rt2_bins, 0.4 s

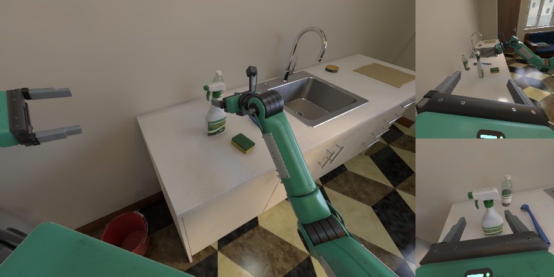R 706 127 250, 65 65 -40, 71 -71 0, 92. L 365 430 367, 77 -61 -21, -64 -71 -28, 110. Camera 133 27 608, 68 20 -70, 29 -96 0

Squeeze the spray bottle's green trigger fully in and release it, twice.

0 131 133 126 127 128 127 42 128 128 128 128 128 128 0
